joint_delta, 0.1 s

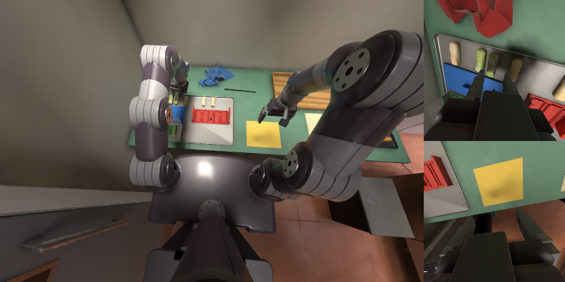R joints 10 -1 26 119 0 35 -10, 338 -239 218, 0 0 -100, 0 -100 0, 94. L joints 1 59 8 74 -26 42 20, 555 261 67, 0 29 -96, 2 -96 -29, 42. Torso joints 782. Base. Camera -1 5 782, 36 3 -93, 8 -100 0

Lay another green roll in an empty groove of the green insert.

R500494494499500513500500 L502498500502501501500500 T494 B500500500
